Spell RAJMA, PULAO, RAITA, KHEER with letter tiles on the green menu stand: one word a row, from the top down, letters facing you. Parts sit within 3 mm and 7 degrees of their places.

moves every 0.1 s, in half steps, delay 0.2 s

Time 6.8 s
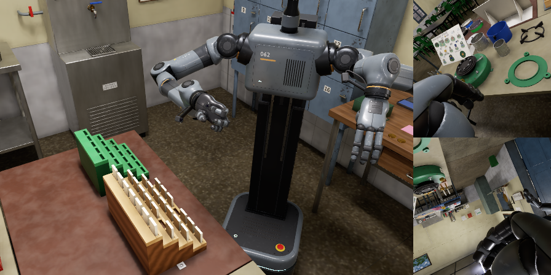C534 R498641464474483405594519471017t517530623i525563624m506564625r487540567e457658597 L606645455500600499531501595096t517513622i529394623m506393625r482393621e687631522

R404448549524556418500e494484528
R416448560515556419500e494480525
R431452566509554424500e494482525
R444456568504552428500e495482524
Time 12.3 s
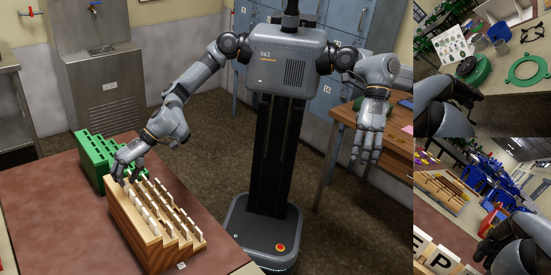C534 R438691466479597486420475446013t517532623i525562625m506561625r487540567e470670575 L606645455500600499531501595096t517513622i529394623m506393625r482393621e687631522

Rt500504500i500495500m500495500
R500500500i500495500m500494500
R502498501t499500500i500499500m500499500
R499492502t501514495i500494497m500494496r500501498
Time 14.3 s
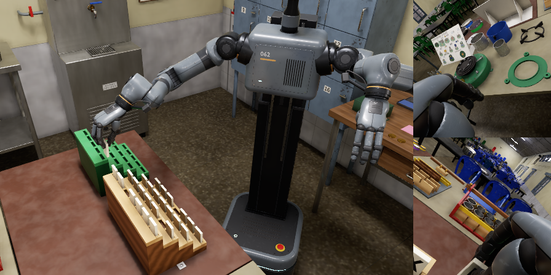C534 R412680507483598489419480445002t517537623i524556624m506555624r487542557e462666611 L606645455500600499531501595096t517513622i529394623m506393625r482393621e687631522

R487520518e501496518
R496522505
R500524500
R500516500
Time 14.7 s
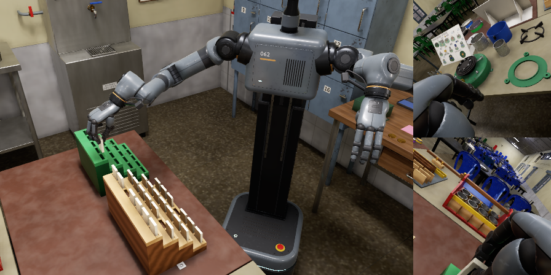C534 R408684514484598490419481445002t517537623i524556624m506555624r487542557e463666616 L606645455500600499531501595096t517513622i529394623m506393625r482393621e687631522

R499506502
hold
hold
hold
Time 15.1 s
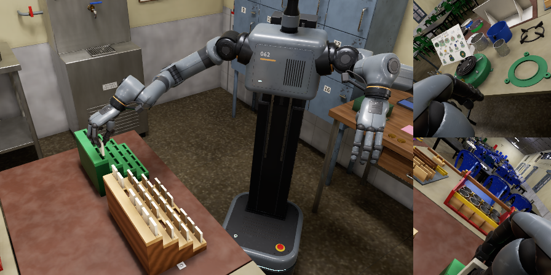C534 R407687514484598490419481445002t517537623i524556624m506555624r487542557e464666616 L606645455500600499531501595096t517513622i529394623m506393625r482393621e687631522

R497502498499496494500
R494506495497492490500
R495508496
R498512499500498497500
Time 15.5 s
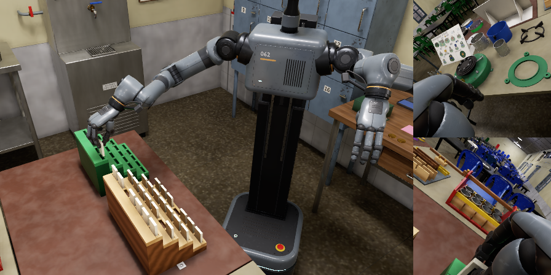C534 R407687514488599489420483442002t517537623i524556624m506555624r487542557e463666615 L606645455500600499531501595096t517513622i529394623m506393625r482393621e687631522

R500514500
R502514501
R502516501
R500518500t505526488i499485493m500487493r500501500
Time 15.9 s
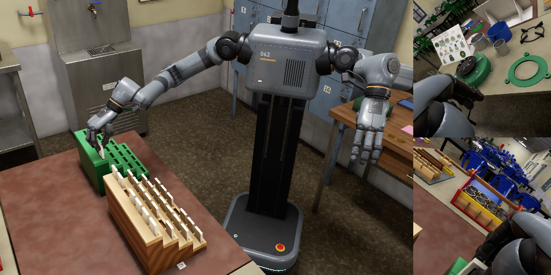C534 R407690514489599488420484442002t517537623i524556624m506555624r487542557e464667616 L606645455500600499531501595096t517513622i529394623m506393625r482393621e687631522

R500518500t502509497i500495498m500495498
Rt500499500i500501500m500501500r500499500
Ri500501500r500499500
Rt499499500i500502500m500502500
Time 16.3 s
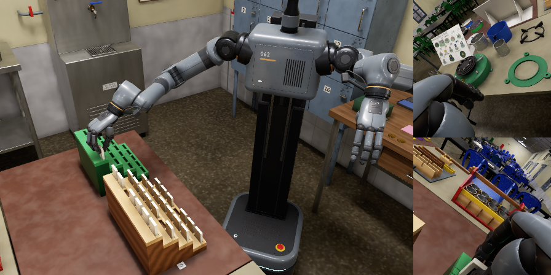C534 R407693514489599488420484442004t517536623i524557625m506556624r486542557e465668616 L606645455500600499531501595096t517513622i529394623m506393625r482393621e687631522

Rt500499500i500502500m500502500
Rt500495500i501506500m500506500r500500501
Rt500495500m500506500r500499505
Rt500497500r500498506
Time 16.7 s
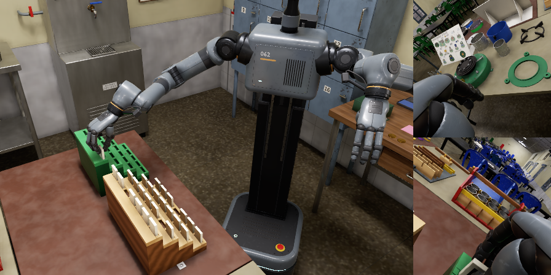C534 R407693514489599488420484442010t517533623i525560625m506559624r487542557e465668616 L606645455500600499531501595096t517513622i529394623m506393625r482393621e687631522

Ri500501500r500499506
Rr500500505
R500498500
R500494500r500500502
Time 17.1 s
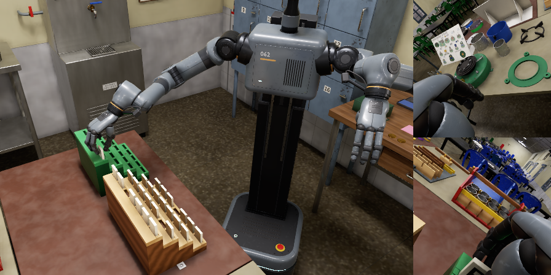C534 R407693514489599488420484442017t517530623i525564625m506564625r487540564e465668616 L606645455500600499531501595096t517513622i529394623m506393625r482393621e687631522

R500480500
R503466500
R508462493
R516468482
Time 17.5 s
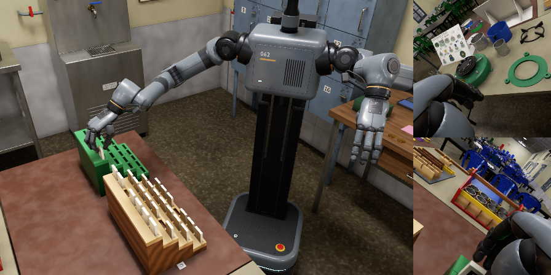C534 R407689514489599488420484442017t517530623i525563625m506564625r487540566e464667615 L606645455500600499531501595096t517513622i529394623m506393625r482393621e687631522

R535484463500502503500
R552500444
R565508429498502503500
R573510422498502503500
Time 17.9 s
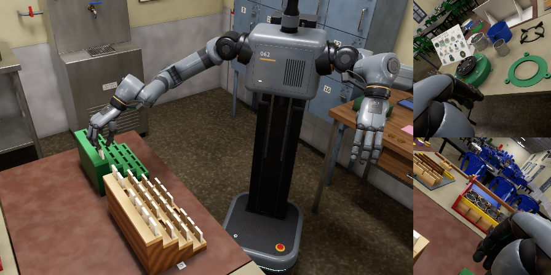C534 R415685504487598488420483443017t517530623i525563625m506564625r487540566e463667609 L606645455500600499531501595096t517513622i529394623m506393625r482393621e687631522

R577510420499502504500e507512433
R574508420e510508430
R575508419499500504500e516510425
R575508419e522512424
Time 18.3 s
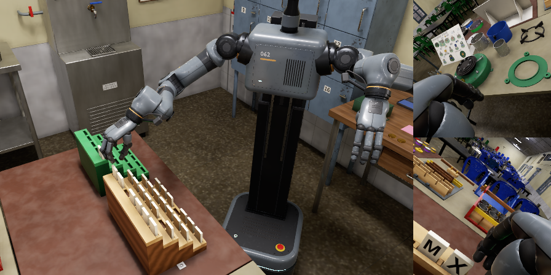C534 R432687486484598488419480444017t517530623i525563625m506564625r487540566e465670595 L606645455500600499531501595096t517513622i529394623m506393625r482393621e687631522

R576510422498502503500e526510422
R576510422498502503500
R574508420499502504500
R573508422
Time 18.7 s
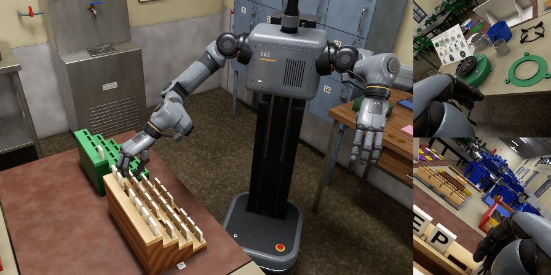C534 R446689471481597487419477445017t517530623i525563625m506564625r487540566e470672577 L606645455500600499531501595096t517513622i529394623m506393625r482393621e687631522

R563510432498500503500
R551514448498500503500
R531522468
R515530484
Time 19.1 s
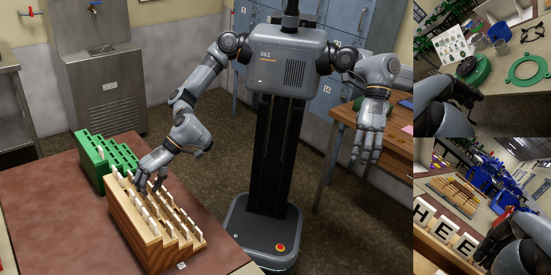C534 R460692455479597487420475446017t517530623i525563625m506564625r487540566e478672563 L606645454500600499531501595096t517513622i529394623m506393625r482393621e687631522

R504528495
R500518500
R500508500
hold
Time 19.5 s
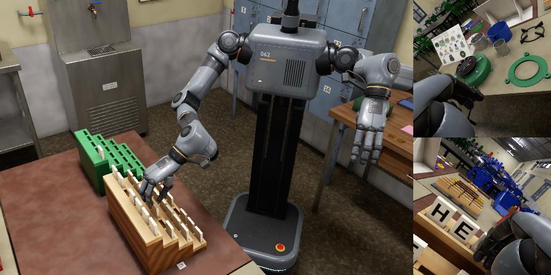C534 R461697453479597487420475446017t517530623i525563625m506564625r487540566e481673561 L606645455500600499531501595096t517513622i529394623m506393625r482393621e687631522

hold
hold
R499514502e496498505
R499526502499500502500t500501500i500497500m500497500
R499530502t500504500i500495500m500495500
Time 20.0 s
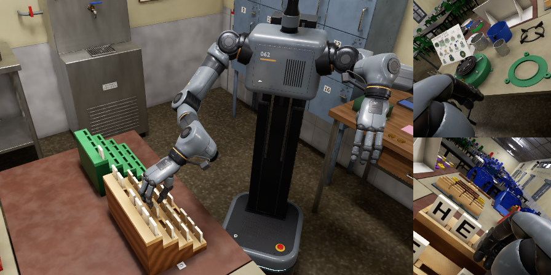C534 R461699453479597487420475446017t517530623i525563625m506564625r487540566e480673562 L606645455500600499531501595096t517513622i529394623m506393625r482393621e687631522

R502526501m500495500
R502516501i500495500m500495500
R500508500t500503501i500495500m500495500
Ri500495500m500495500
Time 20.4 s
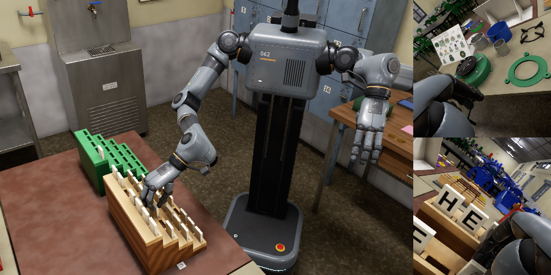C534 R461704454478597486420474446008t517534623i525558625m506558625r487540566e481674563 L606645455500600499531501595096t517513622i529394623m506393625r482393621e687631522

R500498500t500499500i500496500m500499500
R500492500t502514495i499493497m500494497r500500499
R499482502t504528488i499487494m500488493r500500497
R499460502t506538481i499483491m500483490
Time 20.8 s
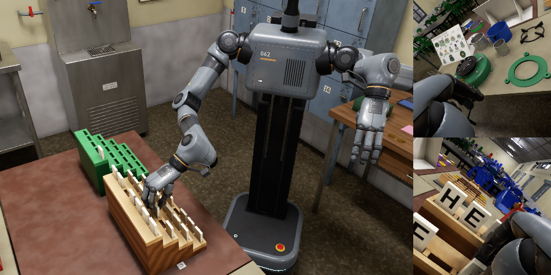C534 R461704454478597486420474446006t516533624i524555625m506556625r487540566e481674563 L606645455500600499531501595096t517513622i529394623m506393625r482393621e687631522

R499440502t505536481r500500497
R494432508i498481491m500483490r500500497
R484436518t505535482r500500497
R464450538501500498500r500500497e468490526
